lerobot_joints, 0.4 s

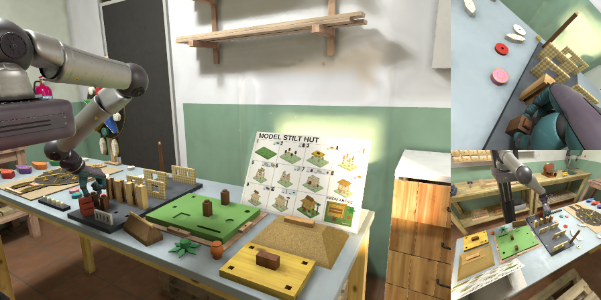R joints -4 102 50 98 34 -74 -49, 404 294 38, 0 0 -100, 100 -3 0, 9, tips 15 28 124, 15 61 125, 6 43 73, -10 40 64, -21 39 58. Torso joints 967. Base. Camera -244 -718 455, 82 53 -23, 54 -84 -4
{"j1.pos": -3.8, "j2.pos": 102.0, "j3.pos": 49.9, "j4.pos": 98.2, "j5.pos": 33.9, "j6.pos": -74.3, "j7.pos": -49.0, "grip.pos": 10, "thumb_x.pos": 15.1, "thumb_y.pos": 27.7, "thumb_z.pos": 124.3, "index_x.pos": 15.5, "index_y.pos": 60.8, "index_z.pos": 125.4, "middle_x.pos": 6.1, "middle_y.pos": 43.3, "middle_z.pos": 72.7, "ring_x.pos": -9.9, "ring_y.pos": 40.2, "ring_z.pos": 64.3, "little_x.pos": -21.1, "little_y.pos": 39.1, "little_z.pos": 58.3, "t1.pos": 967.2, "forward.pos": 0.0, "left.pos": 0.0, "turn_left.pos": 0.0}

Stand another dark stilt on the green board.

{"j1.pos": -2.4, "j2.pos": 99.7, "j3.pos": 51.8, "j4.pos": 101.4, "j5.pos": 35.6, "j6.pos": -76.0, "j7.pos": -50.3, "grip.pos": 0, "thumb_x.pos": 17.1, "thumb_y.pos": 45.7, "thumb_z.pos": 119.3, "index_x.pos": 18.5, "index_y.pos": 43.7, "index_z.pos": 119.4, "middle_x.pos": 6.1, "middle_y.pos": 43.4, "middle_z.pos": 68.6, "ring_x.pos": -9.8, "ring_y.pos": 39.9, "ring_z.pos": 60.4, "little_x.pos": -20.1, "little_y.pos": 39.1, "little_z.pos": 55.3, "t1.pos": 966.6, "forward.pos": -0.1, "left.pos": 0.0, "turn_left.pos": 0.0}
